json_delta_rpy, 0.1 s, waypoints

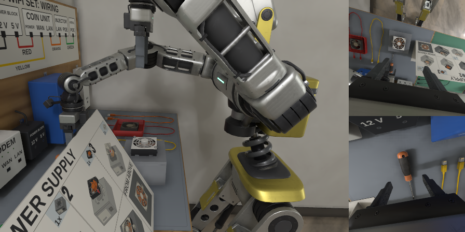R 568 -78 83, 1 0 -100, 3 -100 0, 80. L 335 16 382, 0 0 -100, 0 100 0, 90. Base. Camera 278 616 447, -6 -94 -34, -100 4 6

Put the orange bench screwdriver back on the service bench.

{"right": {"position": {"x": -0.3, "y": -0.1, "z": 27.7}, "rotation": {"roll": 0.1, "pitch": 0.2, "yaw": 0.6}}, "left": {"position": {"x": 0.5, "y": -0.7, "z": -0.3}}}
